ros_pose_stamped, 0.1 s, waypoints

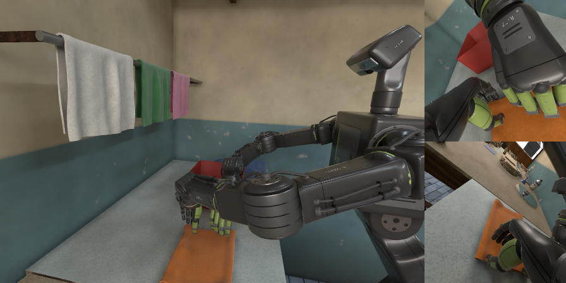R 438 52 42, 0 0 -100, 5 100 0, 34, tips 15 22 124, 21 72 125, 4 71 125, -13 72 122, -27 74 109. L 551 66 41, -1 0 -100, -27 96 0, 34, tips 15 -22 124, 21 -71 125, 4 -72 125, -13 -72 122, -28 -74 110. Base. Camera 347 701 487, 23 -95 -21, -97 -24 4
right_pose: {position: {x: 0.4380, y: 0.0516, z: 0.0418}, orientation: {x: -0.025, y: -1.000, z: -0.001, w: 0.000}}
right_gripper: {position: 0.0339}
right_thumb: {thumb_x: 0.0153, thumb_y: 0.0223, thumb_z: 0.1245}
right_index: {index_x: 0.0209, index_y: 0.0716, index_z: 0.1251}
right_middle: {middle_x: 0.0043, middle_y: 0.0710, middle_z: 0.1250}
right_ring: {ring_x: -0.0126, ring_y: 0.0717, ring_z: 0.1217}
right_little: {little_x: -0.0274, little_y: 0.0740, little_z: 0.1089}
left_pose: {position: {x: 0.5513, y: 0.0657, z: 0.0411}, orientation: {x: 0.139, y: -0.990, z: 0.000, w: 0.005}}
left_gripper: {position: 0.0342}
left_thumb: {thumb_x: 0.0149, thumb_y: -0.0221, thumb_z: 0.1243}
left_index: {index_x: 0.0207, index_y: -0.0710, index_z: 0.1254}
left_middle: {middle_x: 0.0042, middle_y: -0.0715, middle_z: 0.1251}
left_ring: {ring_x: -0.0126, ring_y: -0.0724, ring_z: 0.1216}
left_little: {little_x: -0.0280, little_y: -0.0739, little_z: 0.1096}
base: {forward: 0.0000, left: 0.0000, turn_left: 0.000}

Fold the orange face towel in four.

right_pose: {position: {x: 0.4376, y: 0.0518, z: 0.0427}, orientation: {x: -0.025, y: -1.000, z: -0.001, w: 0.000}}
right_gripper: {position: 0.0334}
right_thumb: {thumb_x: 0.0151, thumb_y: 0.0227, thumb_z: 0.1237}
right_index: {index_x: 0.0209, index_y: 0.0727, index_z: 0.1251}
right_middle: {middle_x: 0.0043, middle_y: 0.0705, middle_z: 0.1250}
right_ring: {ring_x: -0.0126, ring_y: 0.0716, ring_z: 0.1218}
right_little: {little_x: -0.0274, little_y: 0.0745, little_z: 0.1087}
left_pose: {position: {x: 0.5505, y: 0.0661, z: 0.0412}, orientation: {x: 0.139, y: -0.990, z: 0.000, w: 0.005}}
left_thumb: {thumb_x: 0.0151, thumb_y: -0.0220, thumb_z: 0.1243}
left_index: {index_x: 0.0207, index_y: -0.0713, index_z: 0.1253}
left_little: {little_x: -0.0278, little_y: -0.0747, little_z: 0.1096}
base: {forward: 0.0000, left: -0.0002, turn_left: 0.000}
